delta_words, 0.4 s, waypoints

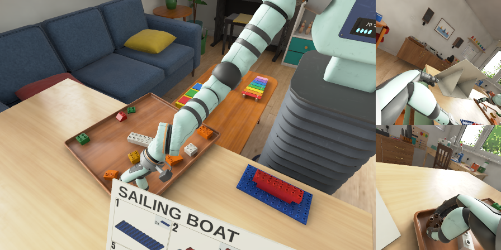R -145 527 251, -1 92 -38, -100 0 2, 25, tips 13 21 104, 18 59 105, 3 60 105. L 562 397 112, -89 16 43, 43 -5 90, 81, tips 13 10 103, 18 -89 104, 3 -89 105. Base. Camera 549, 0 70 71, 100 0 0

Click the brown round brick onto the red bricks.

R up 6 tipaway 0 close 15t501518495i499486496m500493498 L right 0 tipaway 0 B500500500
